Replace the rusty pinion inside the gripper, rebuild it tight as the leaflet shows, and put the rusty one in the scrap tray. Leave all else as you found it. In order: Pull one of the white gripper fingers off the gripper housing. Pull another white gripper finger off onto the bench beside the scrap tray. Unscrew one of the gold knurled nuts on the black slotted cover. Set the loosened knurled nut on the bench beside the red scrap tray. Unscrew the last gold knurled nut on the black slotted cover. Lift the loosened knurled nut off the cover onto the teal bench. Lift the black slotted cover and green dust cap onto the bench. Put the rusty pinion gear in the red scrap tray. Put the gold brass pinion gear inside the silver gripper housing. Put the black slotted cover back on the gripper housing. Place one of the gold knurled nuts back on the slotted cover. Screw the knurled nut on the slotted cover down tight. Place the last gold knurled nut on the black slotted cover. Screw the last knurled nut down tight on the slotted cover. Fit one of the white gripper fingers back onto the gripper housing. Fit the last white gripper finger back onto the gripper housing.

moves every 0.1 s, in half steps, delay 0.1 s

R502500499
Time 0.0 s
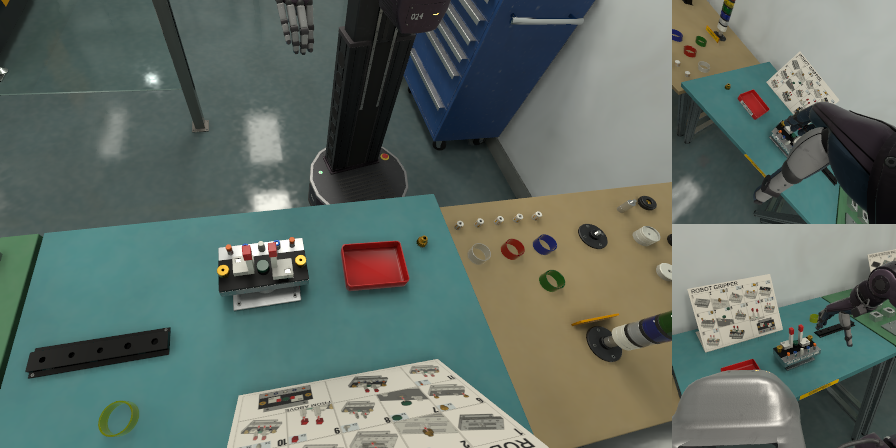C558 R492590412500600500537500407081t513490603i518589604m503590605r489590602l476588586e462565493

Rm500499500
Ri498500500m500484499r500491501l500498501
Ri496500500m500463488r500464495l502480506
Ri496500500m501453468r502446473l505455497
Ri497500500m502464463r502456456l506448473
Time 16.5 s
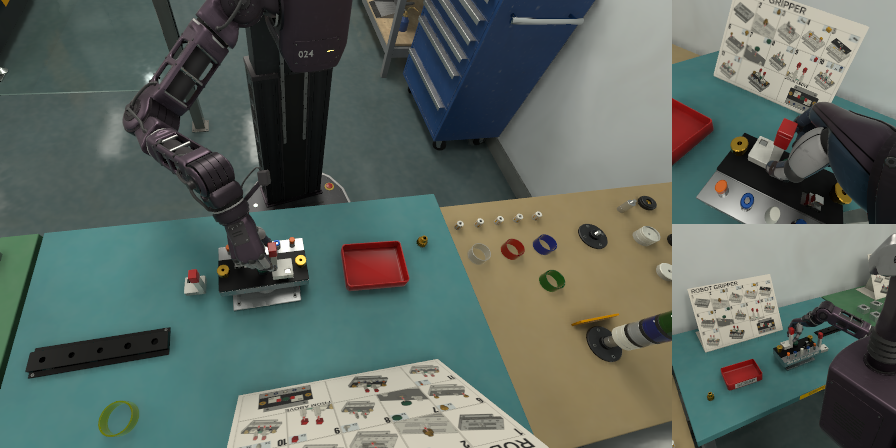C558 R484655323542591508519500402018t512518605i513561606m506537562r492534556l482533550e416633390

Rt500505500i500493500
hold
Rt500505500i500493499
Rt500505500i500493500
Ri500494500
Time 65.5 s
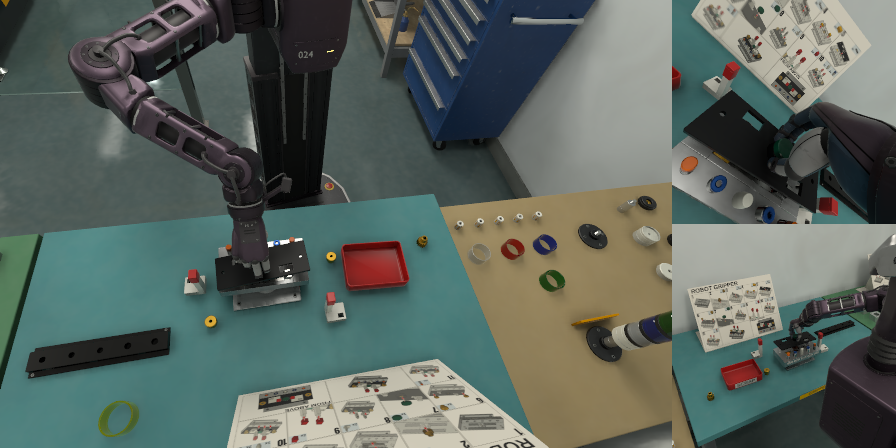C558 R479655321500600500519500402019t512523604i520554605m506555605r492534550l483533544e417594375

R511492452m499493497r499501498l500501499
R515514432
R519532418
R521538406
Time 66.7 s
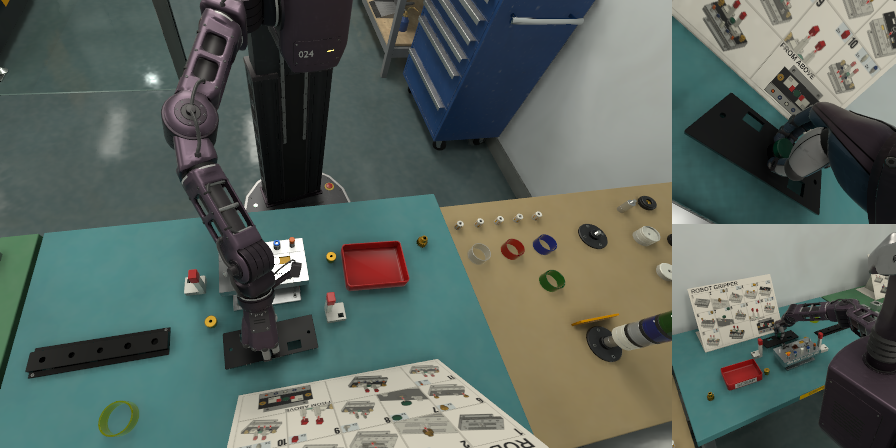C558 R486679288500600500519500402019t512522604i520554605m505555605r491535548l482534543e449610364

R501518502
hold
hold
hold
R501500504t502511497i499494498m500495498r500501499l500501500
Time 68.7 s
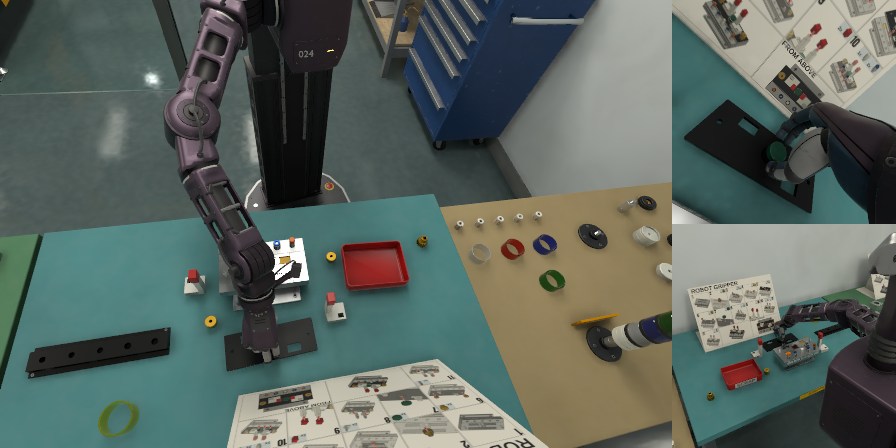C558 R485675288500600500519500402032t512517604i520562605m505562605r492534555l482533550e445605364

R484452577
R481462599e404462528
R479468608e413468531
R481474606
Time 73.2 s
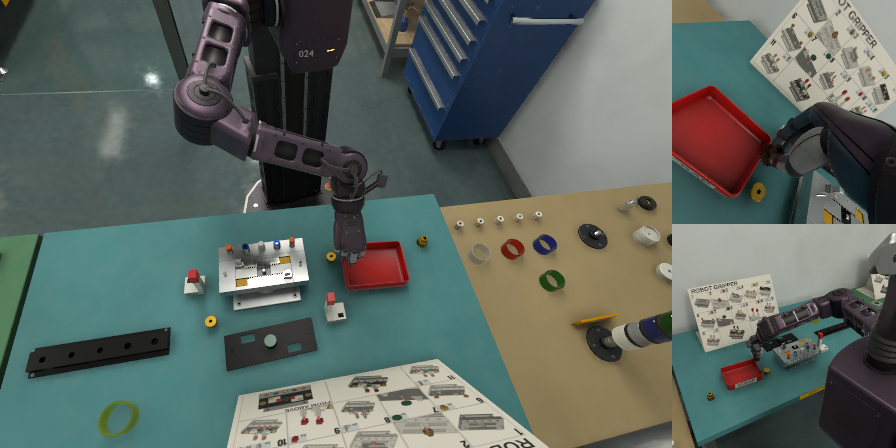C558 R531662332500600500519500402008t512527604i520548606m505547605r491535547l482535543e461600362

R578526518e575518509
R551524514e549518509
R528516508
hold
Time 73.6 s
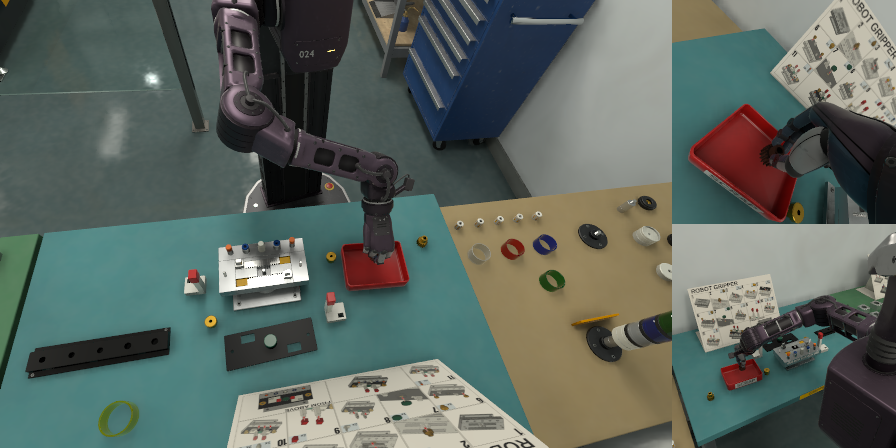C558 R543667335500600500519500402008t512527604i520548606m505547605r491535547l482535543e473603364

hold
hold
R501512504
R501526504
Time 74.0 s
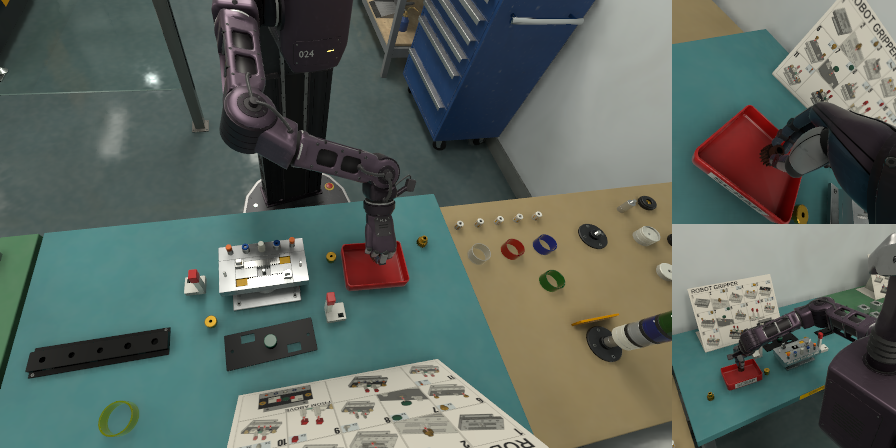C558 R543668335500600500519500402008t512527604i520548606m505547605r491535547l482535543e474604364

R501540502
R501546502m500497499r500501499
R501538504
R501524504
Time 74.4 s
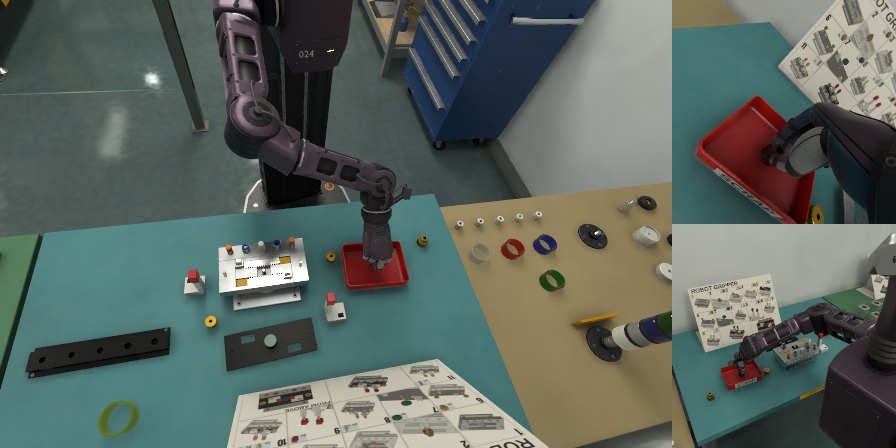C558 R543677335500600500519500402008t512527604i520548606m505547605r491536547l481535543e475609365

R501510502
hold
hold
R501500502t501510497i498492497
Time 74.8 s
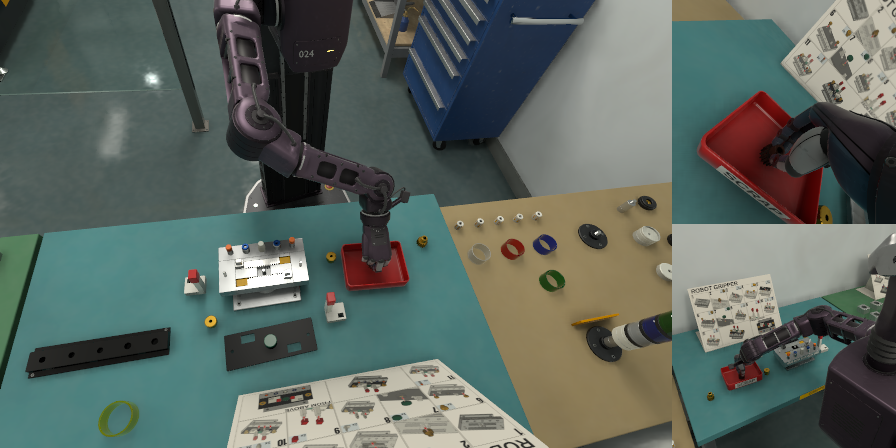C558 R543678335500600500519500402008t512527604i520548606m505547605r491536547l481535543e475610365

Rt500503499i499497499m500499499
Rt500499500i500501500m500501500
R501498502t500497500i500503500m500504500
Rt500496500i500505500m500506500
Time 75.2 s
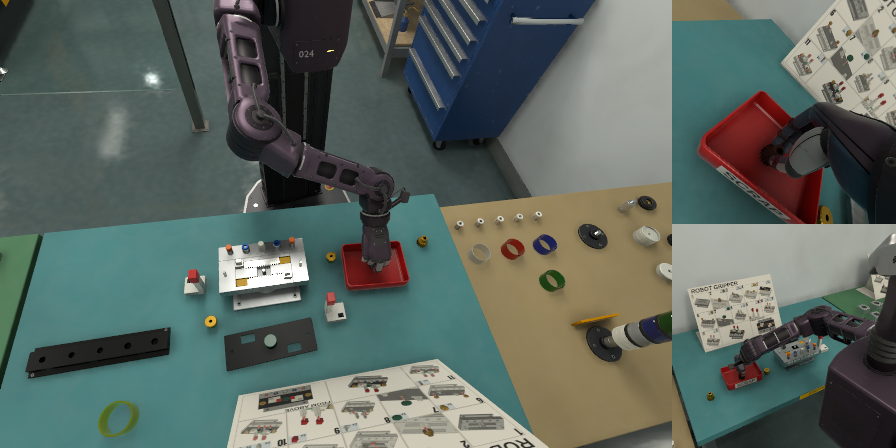C558 R543678335500600500519500402012t512525604i520549606m505549605r491536547l481535543e475610365

Rt501486500i501518499m500517500r500499504l501498502
Rt501489500i500515499m500514500r500499503l500499502
Rt501494500i500510499r500498506l500498504
Ri499502500r500500503
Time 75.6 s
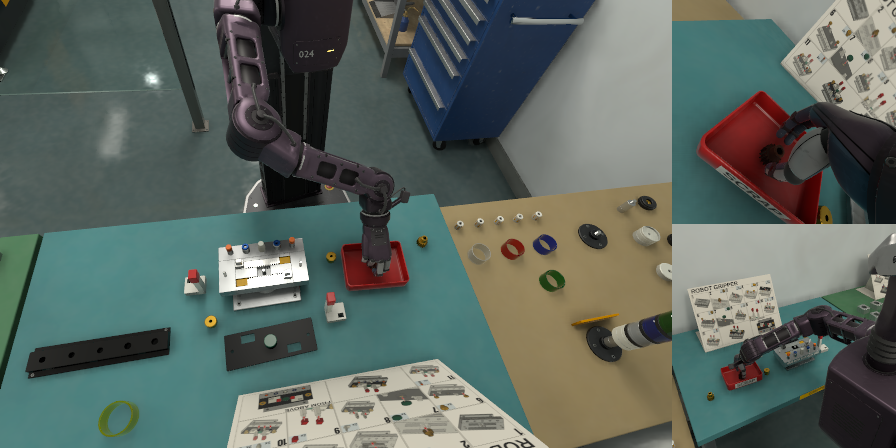C558 R543678335500600500519500402038t513514604i520565605m505564605r491535550l481534545e475610365

Rm501500500r500500503
Rr500500502l501500501
Ri500499500l501500501
R501496502r500500502l501500501
R501484504l500500501
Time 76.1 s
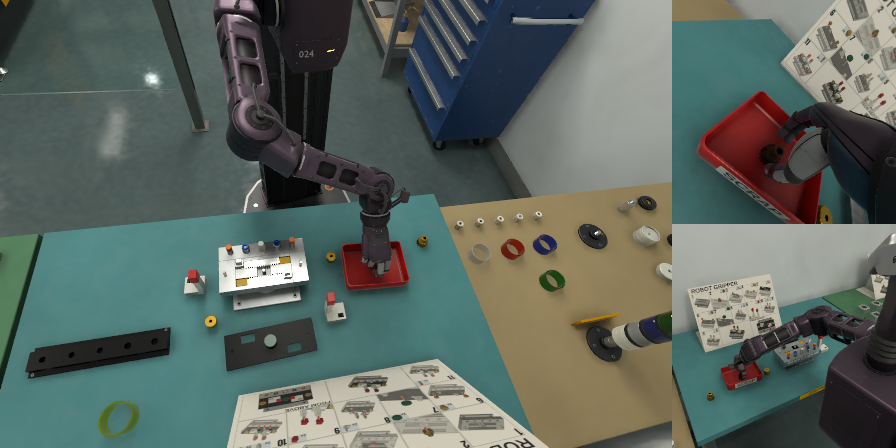C558 R543678335500600500519500402037t513514604i520564605m506564605r491534554l482533548e475610365

R501472504r500500501l500500502
R509468508r500499501
R522472514e519482500
R548482528500496500500e542488507
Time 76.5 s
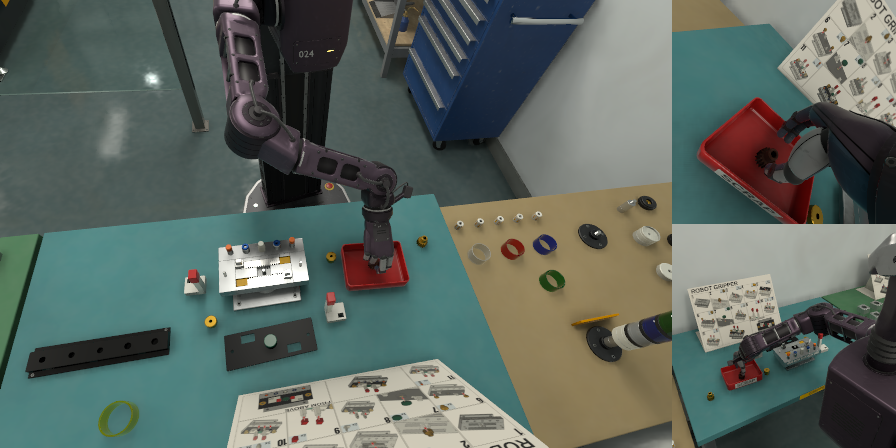C558 R545673336500600500519500402037t513514604i520564605m506564605r491534556l482533550e476607365

R571490542500494500500e560496516
R592496553500492500500e583508527
R599498557500492500500e588508536
R598500558500492500500e586518543
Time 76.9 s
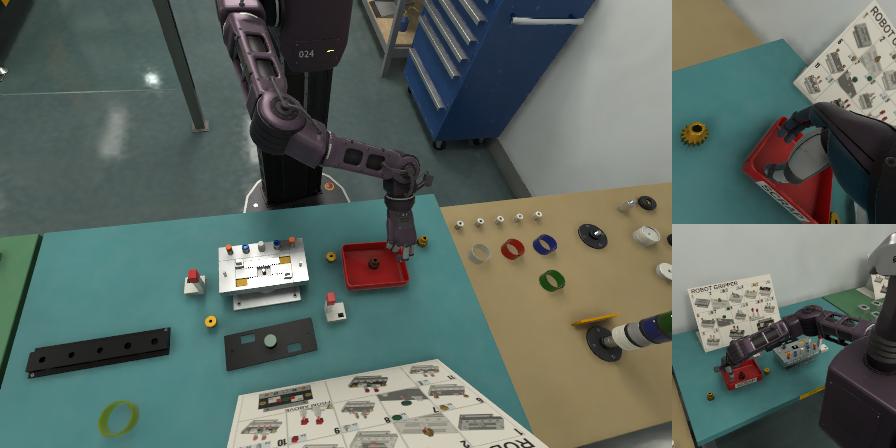C558 R562672345500600500524500403037t513514604i520564605m506564605r491534556l482533550e490607370

R587502553500494500500e573530547
R567504541500496500500e555534543
R545504527e537528534
R522502514497498499500
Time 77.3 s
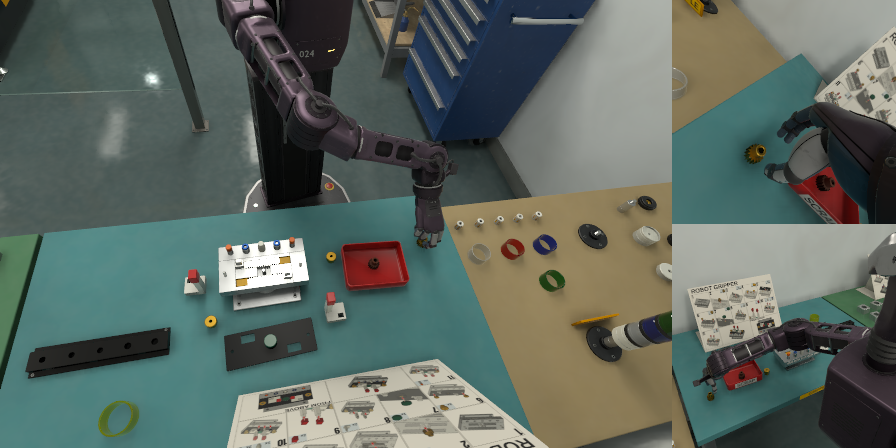C558 R576672353500600501527501404037t513514604i520564605m506564605r491534556l482533550e502613378

hold
hold
R499500503
hold
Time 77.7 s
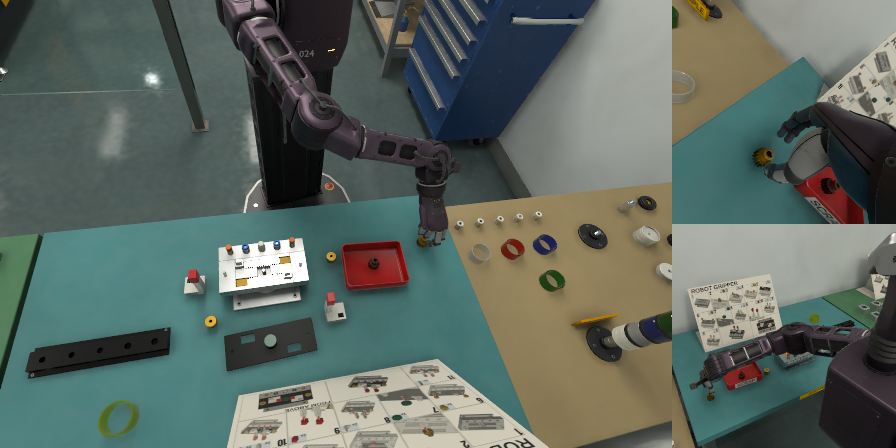C558 R576673353500600500527500404037t513514604i520564605m506564605r491534556l482533550e503614379

hold
hold
R498500501
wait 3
R503508501t500505500i500496500m500496500
R504518501
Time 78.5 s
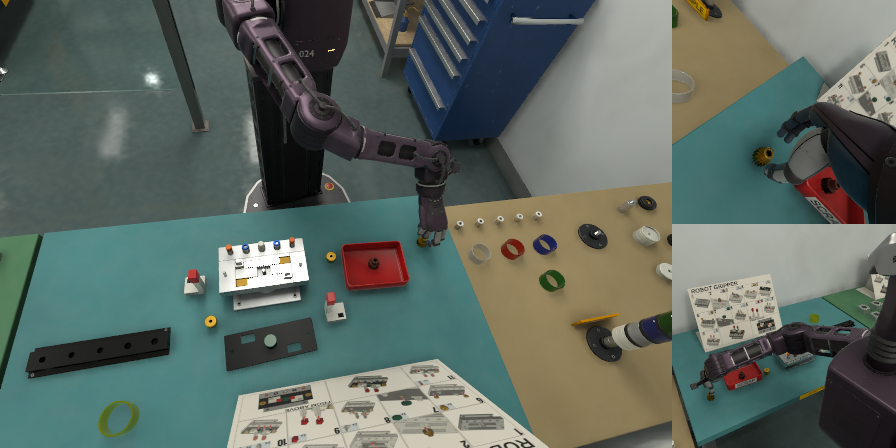C558 R576673353500600500527500404037t513515604i520564605m506564605r491534556l482533550e503614379

R503528501t500505500i500495500m500496500
R501528502t500504500i500496500m500496500
R501522502t500504500i500496500m500496500
R501510502t500504500i500496500m500496500
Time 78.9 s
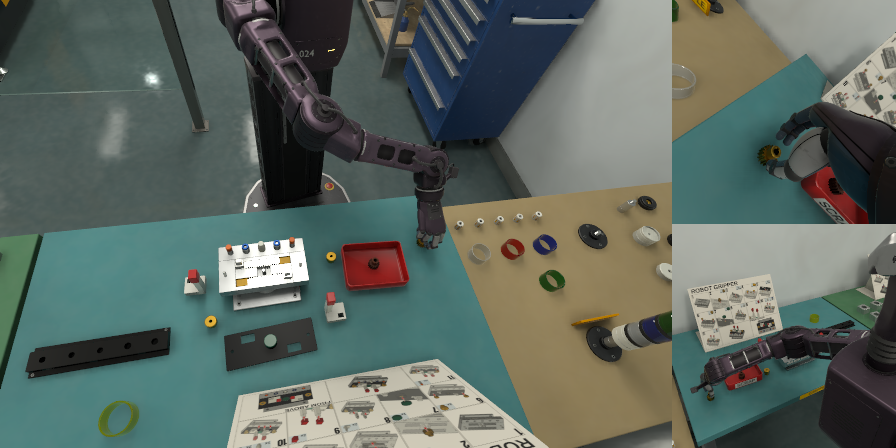C558 R577678353500600500527500404025t513520604i520558605m506558605r491534556l482533550e504617381

Rt500504500i500496500m500496500
Rt500504500i500496500m500496500
R501500502t500504500i500496500m500496500
Rt499504500i500495500m500496500
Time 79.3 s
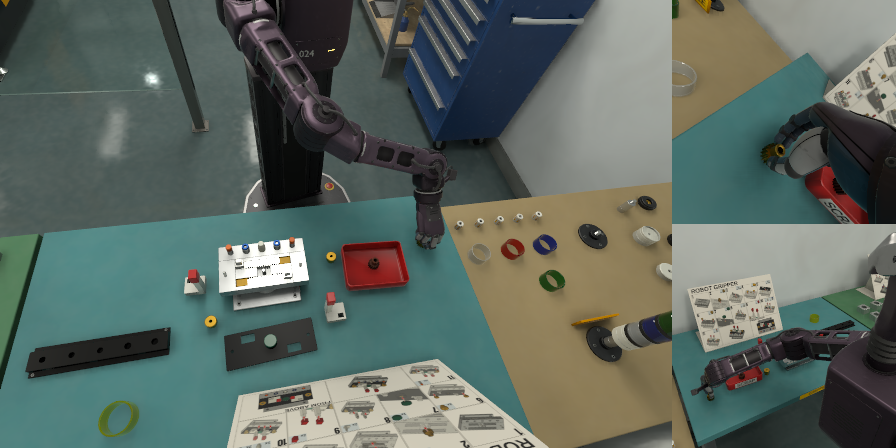C558 R577679353500600500527500404016t513525605i520553605m506554605r491534556l482533550e504617381

Rt499504500i500495500m500496500
Ri500495500m500495500
Rt500503499i500499499m500499499
Rt501509497i499497498m499497498r500500499l500500499
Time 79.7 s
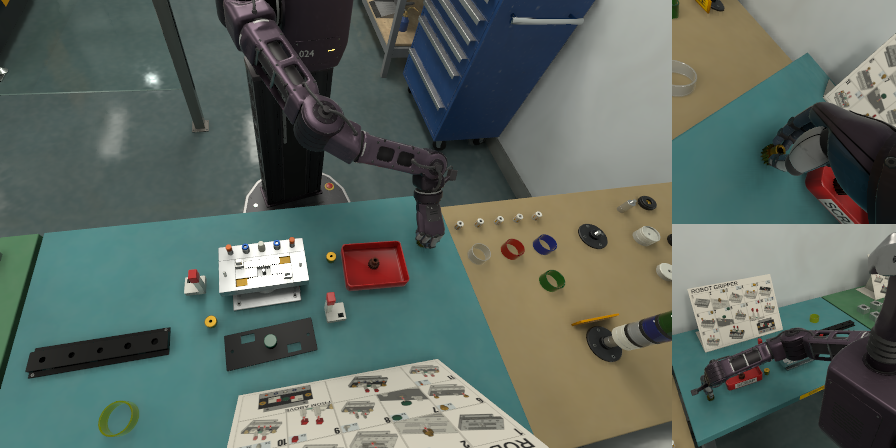C558 R577679353500600500527500404010t512527605i520549606m506550606r491534556l482533550e504618381

Rt502515495i499495498m499495497r500500497l501500498
R499496503t502516494i499494498m499494497
R499482503t501514495i499493498m500493497l501500498
R496466501r500500498l501500498
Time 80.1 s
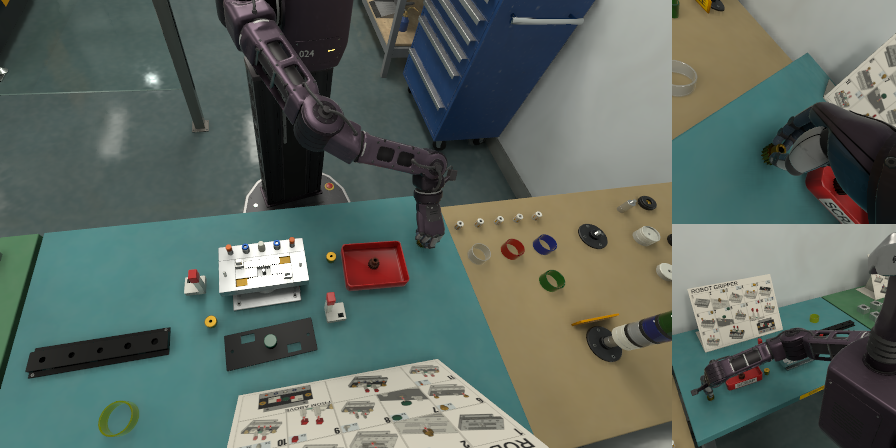C558 R577679353500600500527500404008t513530604i520549605m505551605r491533553l482533548e504617380

R487446498t500508498i499495498m500494498r500500498
R472434492r500500498l500500498
R448440484t500510497i499494498r500500498l500500498e444452451
R422458476t501513495m500494497r500500498e426440445
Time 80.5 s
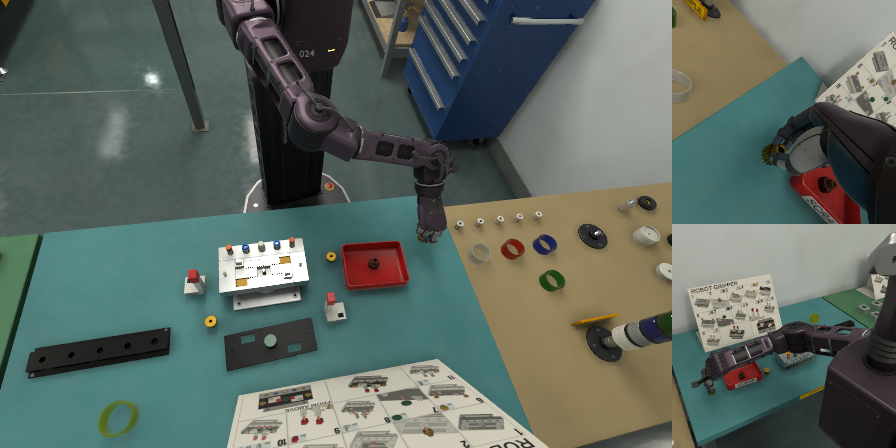C558 R573668352501600500527499404008t513529604i520548605m505550605r492533551l482533546e497611374

R401474470501498502500t501514495m500493497r500500498l500501498e414428445
R390480467i498494498r500501498e406430452
R387484466e405434462
R385484465r500501499l500501499e397446471
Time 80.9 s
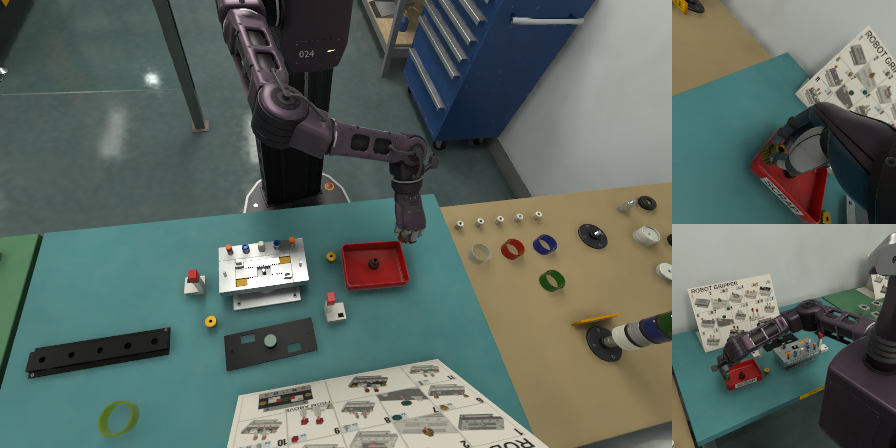C558 R554663346500600499528499404007t513530604i520549605m505551605r492534549l482534544e479597364

R387482464e396460480
R387482464e386474488
R387482466501498502500
R387484466t500512496r500501499
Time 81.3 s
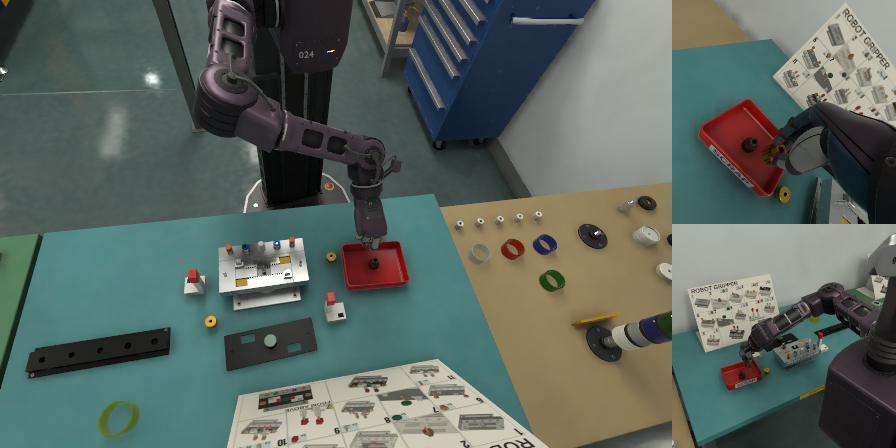C558 R531660338500600500528500404008t513530604i520549605m505551605r492534548l482535543e457591362

R389484466
R389482466500500500500
R390482467
R390482467500498500500
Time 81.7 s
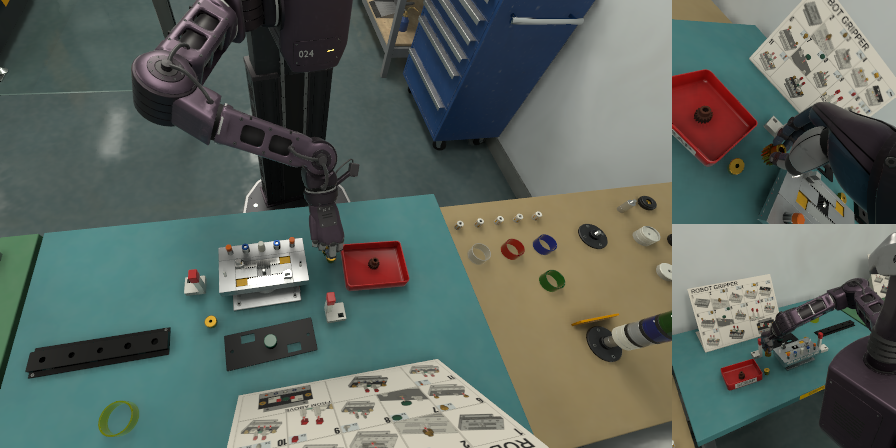C558 R508657331500600500529500404008t513529604i520549605m505551605r492535547l482535543e435590366

R392482467e410486539
R394484466
R411498473
R432514481501500502500
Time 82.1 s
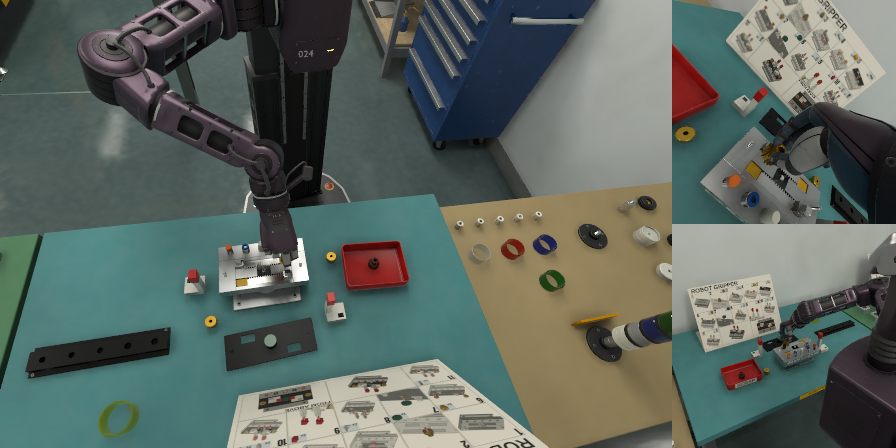C558 R487654324501600500530500405008t513529604i520549605m505551605r492535547l482535543e419588373

R460528488
R481532494
R496522499
R501508502
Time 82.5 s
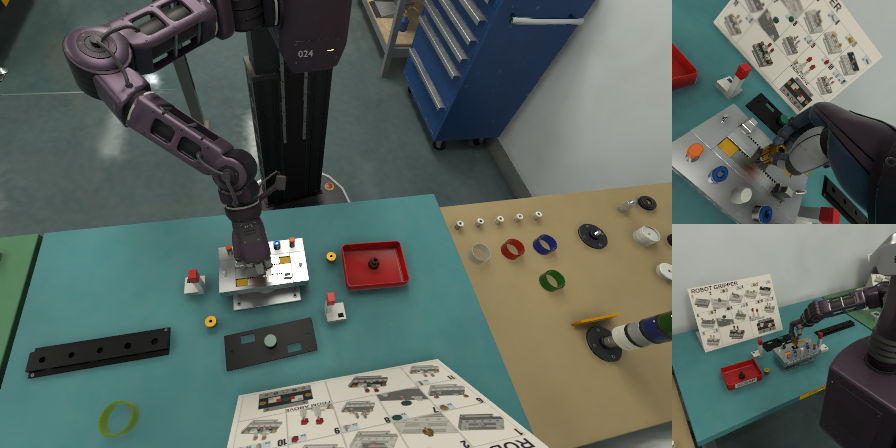C558 R479659322500600500530500405008t513529604i520549605m505551605r492535547l482535543e416591375

hold
Rt499512496r499501499
hold
hold
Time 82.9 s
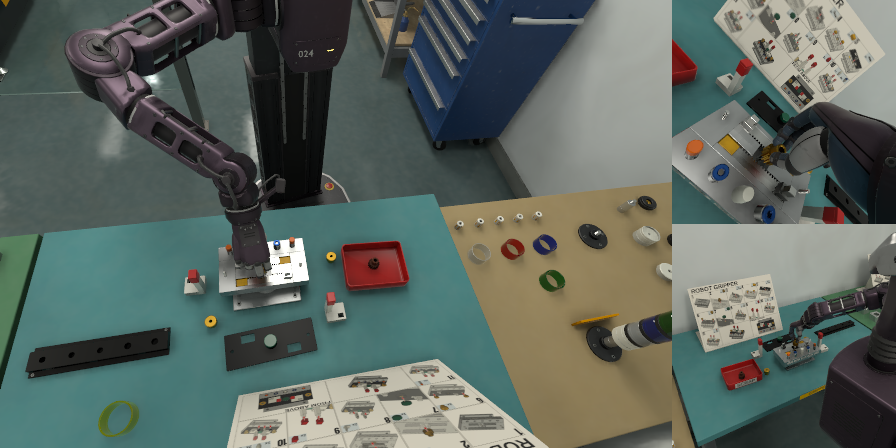C558 R479660322500600500530500405008t512529604i520549605m505551605r491536547l482535543e416591375

hold
R503498501
hold
hold
hold
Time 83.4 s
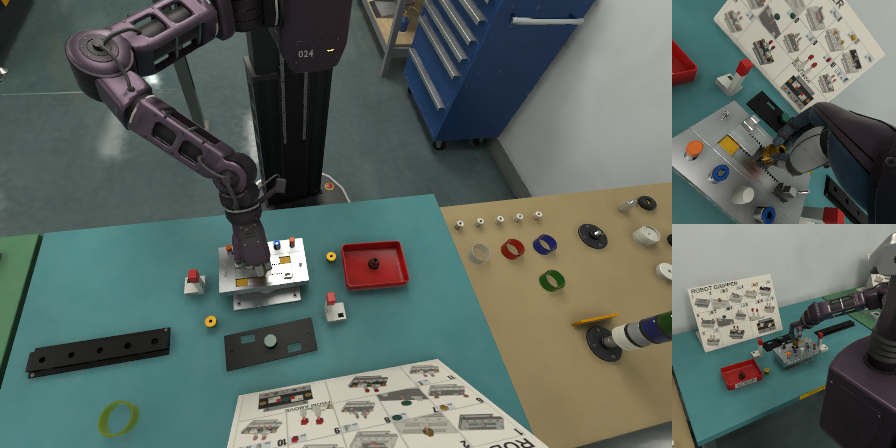C558 R479660322500600500530500405008t512529604i520548605m505551605r491536547l482535543e417591375

R503498503
R504500505
R506504504
R503508503
R503510501
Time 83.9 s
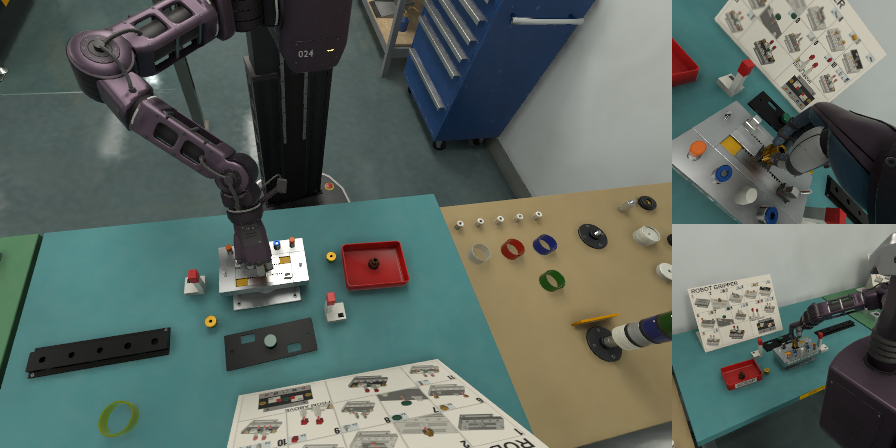C558 R480661322500600500530500405008t512529604i520548605m505551605r491536547l482535543e417592374

R503510501
R501510502
R500506506
R500504506t501513496m500492496
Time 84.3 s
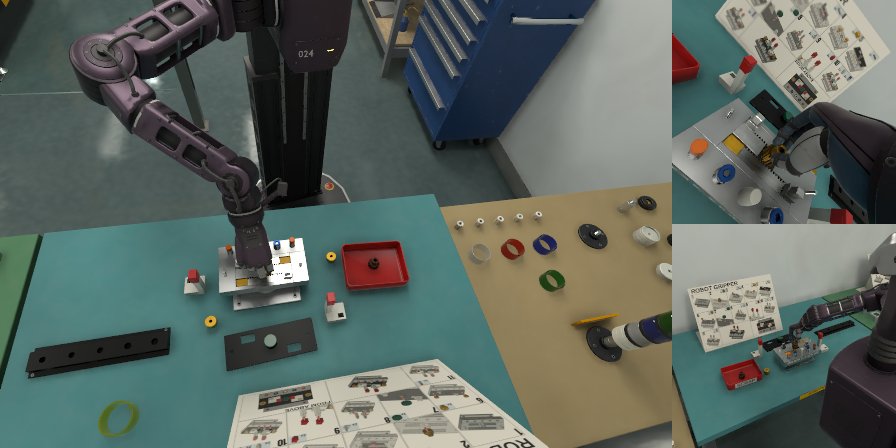C558 R480663322500600500530500405008t512529604i519548605m505551605r491536547l482535543e417593374

R503502501
R502504499
R503506501
R501510502
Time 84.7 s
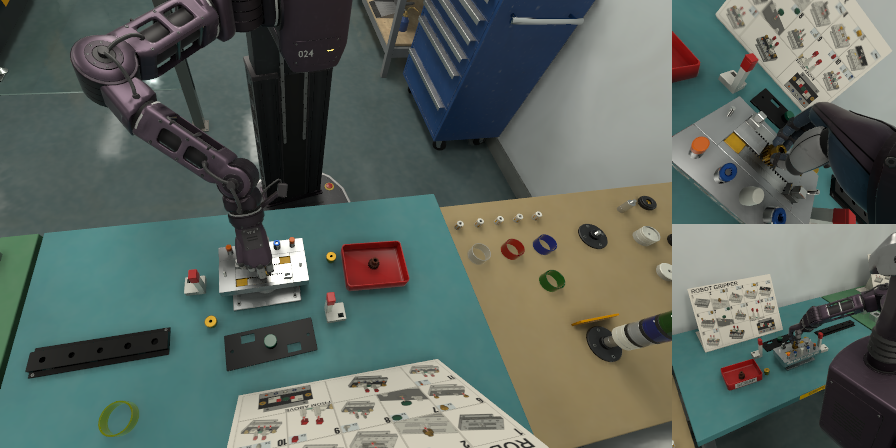C558 R480664322500600500530500405008t512529604i519548605m505550605r491536547l482535543e418593374

R501512502
R501512502
R503510503
R503508503e505498496
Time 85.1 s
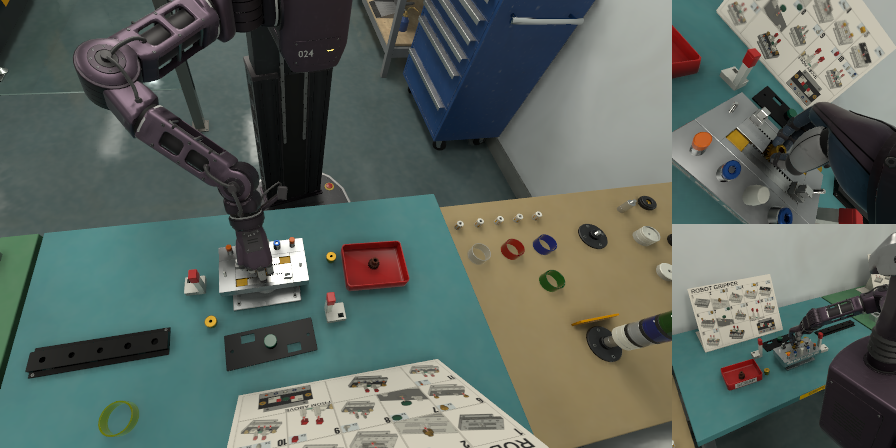C558 R480667322500600500530500405008t512529604i519548605m505550605r491536547l482535543e418594374

hold
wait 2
Rt501510497i499496499m500494498
Rt500504499i500499499m500498499
R501498502t500499500i500501500m500501500
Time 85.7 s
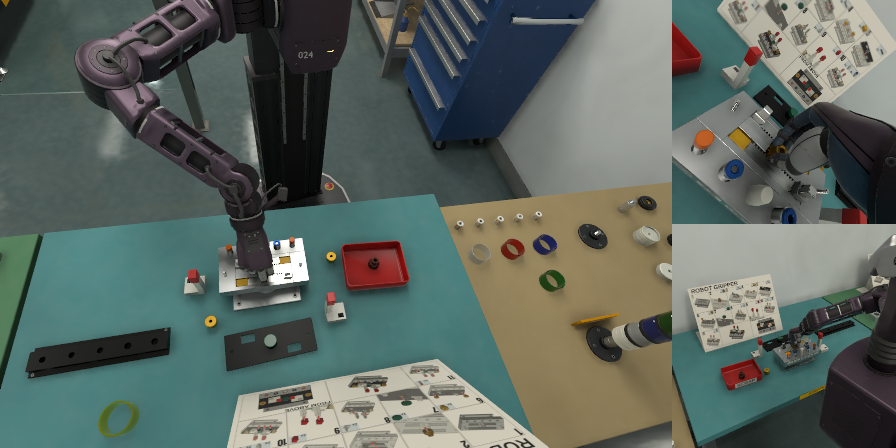C558 R480667322500600500530500405008t512528604i519548605m505551605r491536547l482535543e419594373

Rt500497500i500503500m500503500
Rt500495500i500505500m500505500
Rt501483499i501519500m500517500r500499503l500500502
Rt501484500i500518500l500499503
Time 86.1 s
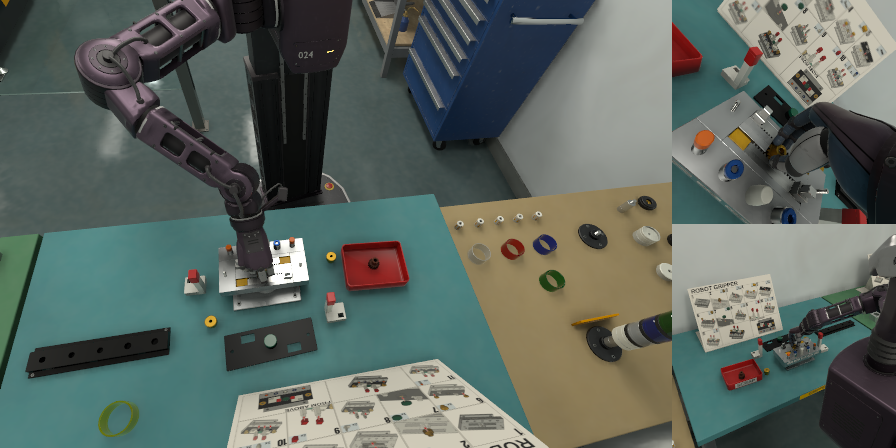C558 R480667322500600500530500405017t511524605i520552605m505555605r491536547l482535543e419594373

Ri500513500m500511500r500498506l501498505
Rt500496500r500499503l500499503
Rt500499500l500500503
Rr500500502l500500501
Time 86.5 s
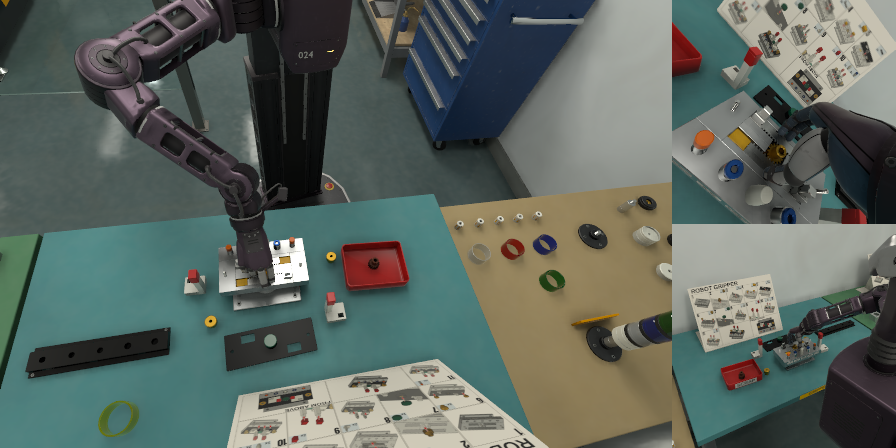C558 R480667322500600500530500405046t512510604i520568605m505569605r491534552l482533548e419594373

Rl501500501
Rl501500501
Rr500500502
R503494501l500500501
R503484501
R502472499
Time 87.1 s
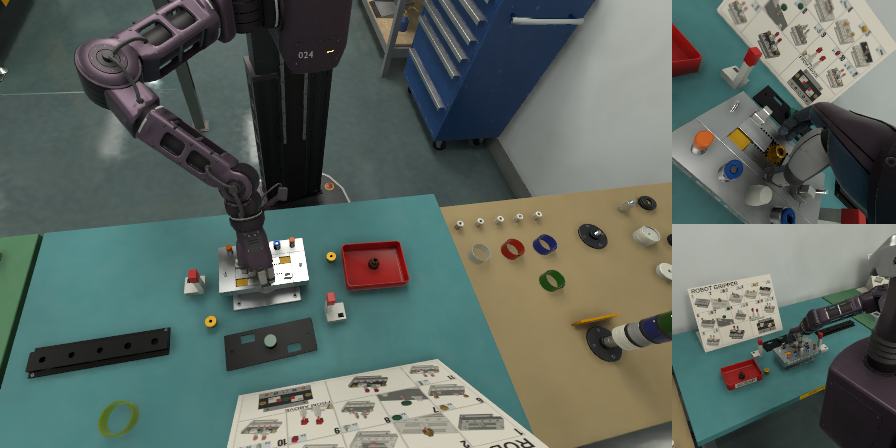C558 R480666322500600500530500405046t512510605i520568605m505569605r491534555l482533550e418593374

R502472489
R508480472500502500500
R514496442500506500500
R517510418500508500500
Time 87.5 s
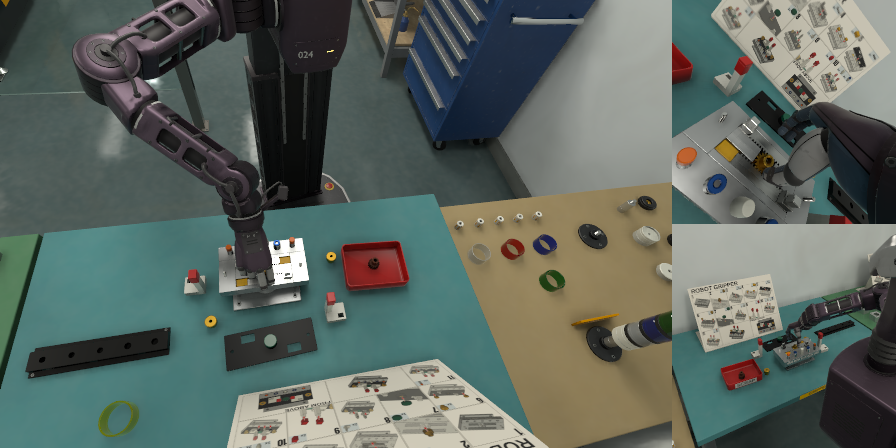C558 R481662316500600500528500404046t512510605i520568605m505569605r491534555l482533550e421592372

R519520401500510500500e575514464
R521524394498512501500e591520463
R521528398498512501500e595532470
R517532414497510499500e592542478
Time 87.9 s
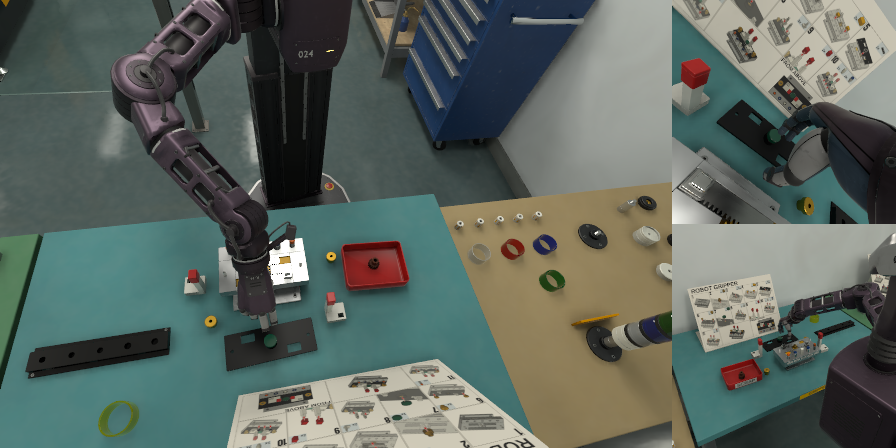C558 R484667296500600501521501402046t512510605i520568605m505569605r491534555l482533550e438596365

R511536444
R506532473
R501522491
hold
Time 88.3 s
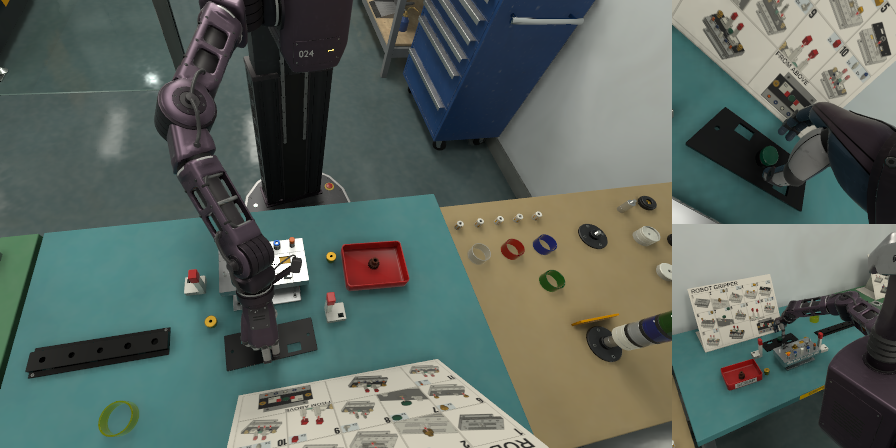C558 R486673288501600500519500402046t512510605i520568605m505569605r491534555l482533550e448603363

hold
hold
R499510503500496500500t500505500i500495500m500495500
R498524501500490500500
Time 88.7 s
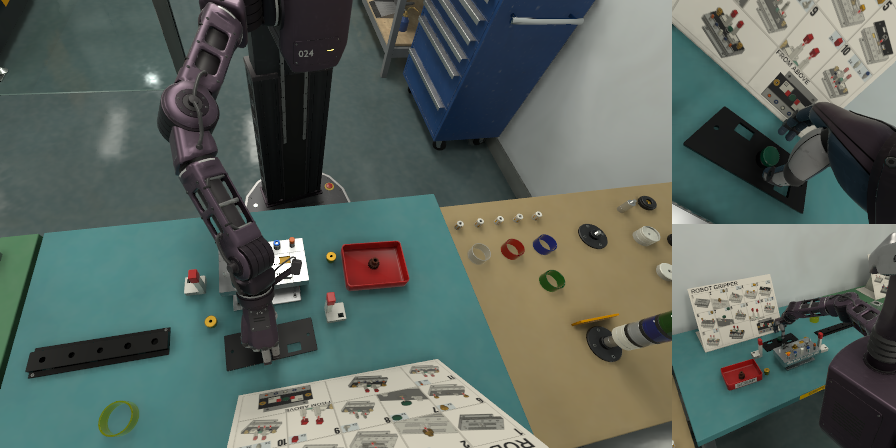C558 R486674288501600500520500402044t512511605i520567605m505568605r491534555l482533550e449603363

R498534501t500505500i500495500m500495500
R501534502t500504500i500495500m500495500
R501524504498498501500t500504500i500495500m500495500
R501514504t500504500i500496500m500495500
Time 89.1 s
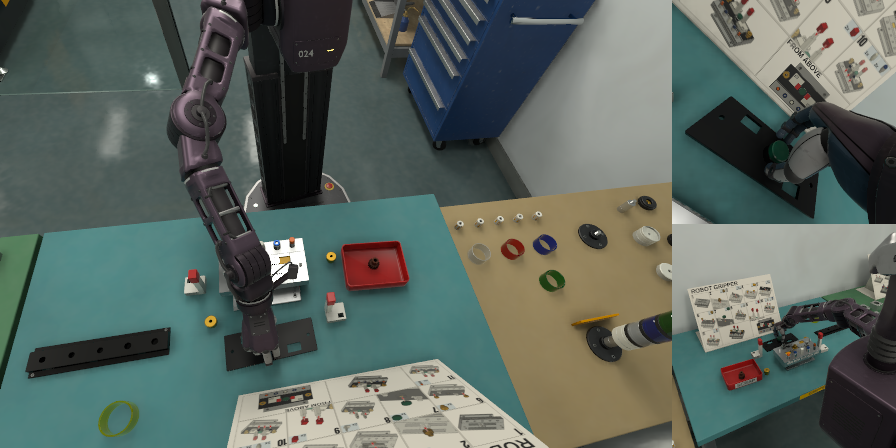C558 R485681287500600500524500403031t512517605i520560605m505561605r491534555l482533550e451609364

Rt500504500i500496500m500495500
R501500502t500505500i500496500m500495500
Rt500505500i500496500m500495500
Rt500501500i500496500m500495500
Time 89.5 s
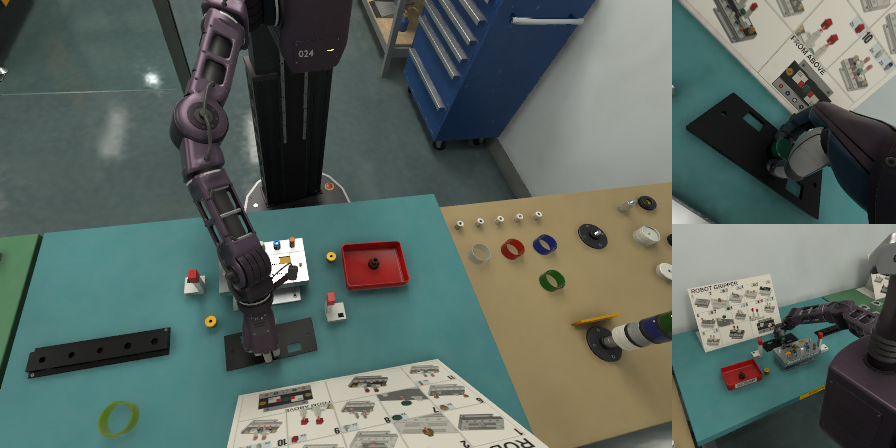C558 R485682287500600500524500403022t513521605i520556605m505555605r491534555l482533550e451609364

Ri500495500m501500500
Rt500505499i500499500m500499499
Rt501512497i499498499m500496498r500500499l501500499
Rt502517495i499495498m500493497r500500497l501500498
Rt502517495i499493497
R501496502m500492497l500500498
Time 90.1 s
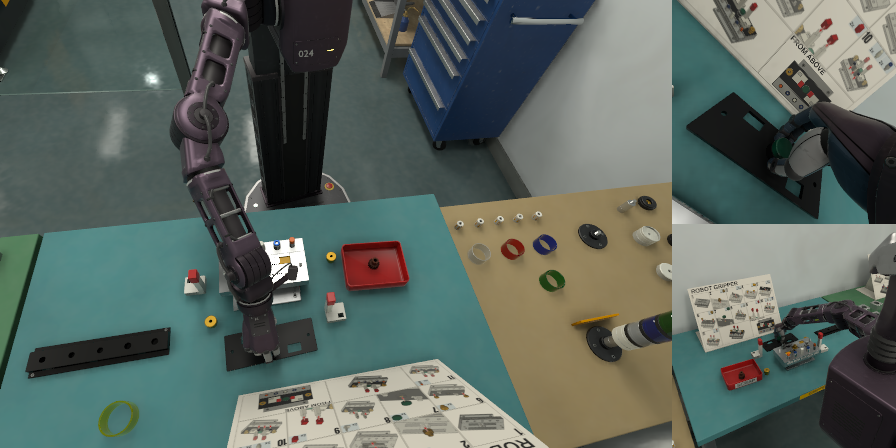C558 R485682287500600500524500403020t513522604i520555605m506555605r491534553l482533548e451609364

R501486504t501515496m499492497r500500498l500500498
R501470504i499493498r500500498
R500450506r500500498l501501498
R498432511
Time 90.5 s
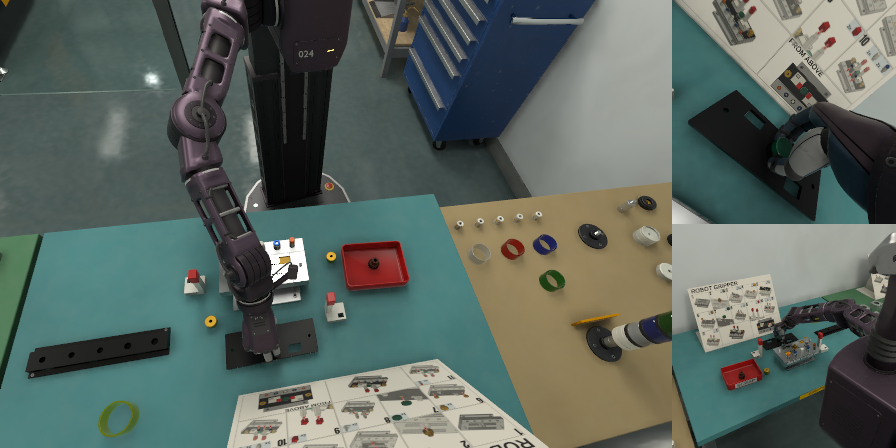C558 R485679287500600500524500403019t513523604i520555605m505554605r491534551l482533546e449606364

R496418525r500501498l500500498e451434500
R494410540
R490422565502502499500
R486440583502506499500r500501498l500501499
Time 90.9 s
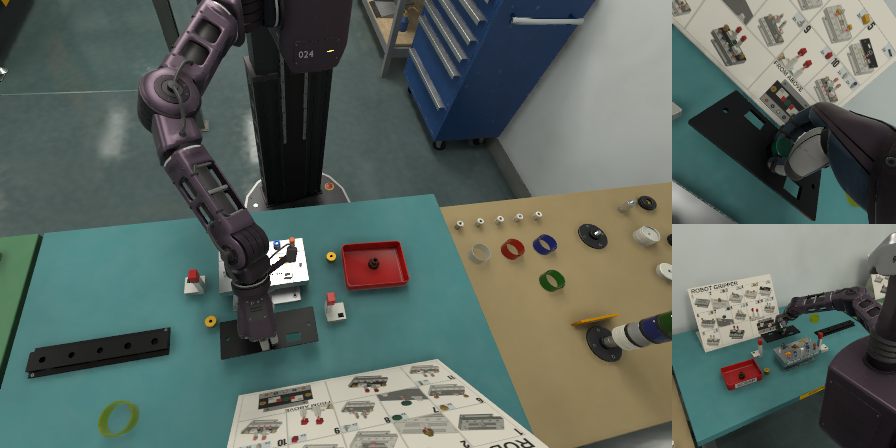C558 R484663293500600499524499403019t513523604i520555605m505554605r492534549l482534544e437593365

R484462596
R484480603501504502500
R486492596503504501500
R487496580502504499500e454494526
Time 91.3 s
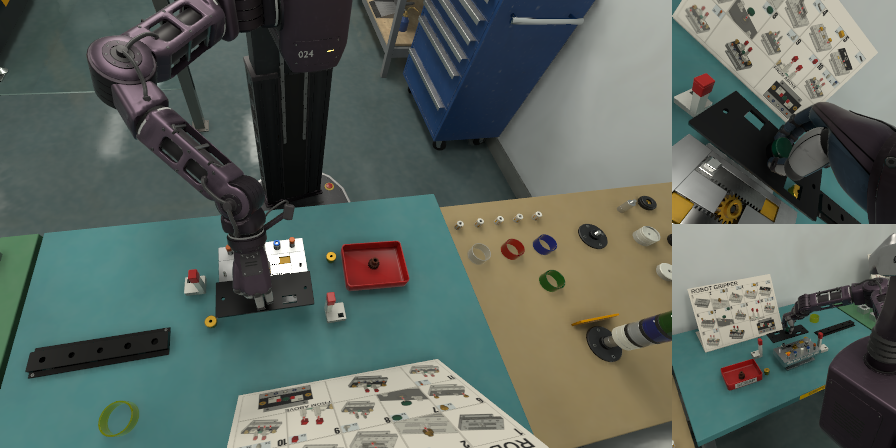C558 R481657311500600499521499402019t513523604i520555605m505554605r492535548l482535543e422589371

R490498558
R495500542
R499500523
hold
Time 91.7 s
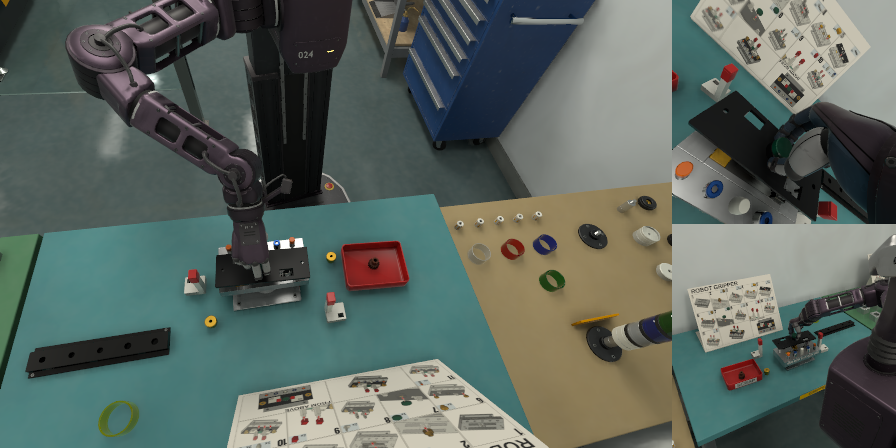C558 R479657322501600500519499402019t513523604i520555605m505554605r492535548l482535543e418589374

hold
hold
hold
R499498503499496503500
R499500503499492503500
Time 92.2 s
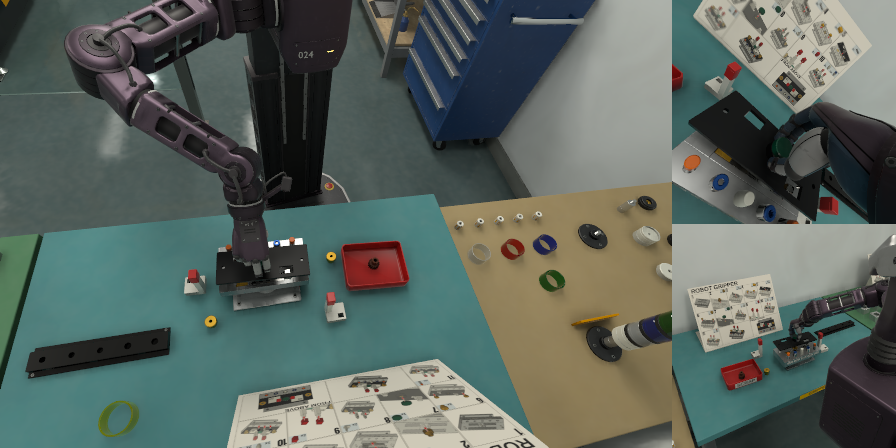C558 R479657322500600500519500402019t513523604i520555605m505554605r492535548l482535543e418589374

R499502503
R499504503
R501504502
R501504502
